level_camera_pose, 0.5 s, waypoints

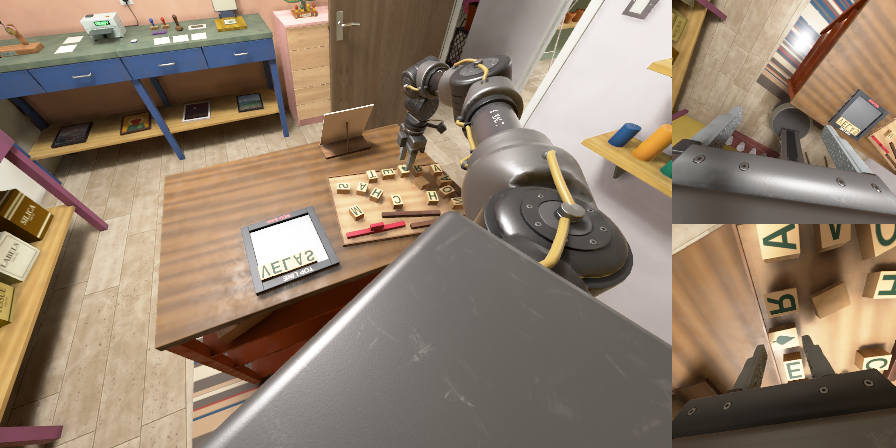R 243 566 718, -1 100 0, 21 0 -98, 49. L -549 175 166, 0 100 1, 73 0 69, 110. Base. Head -43 53. Camera 1489, -1 79 61, 100 1 0
R561642429499600500521500402049 L363544291500600501573500569110 B500500500 E500500

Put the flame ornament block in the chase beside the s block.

R561645430500600500522500402049
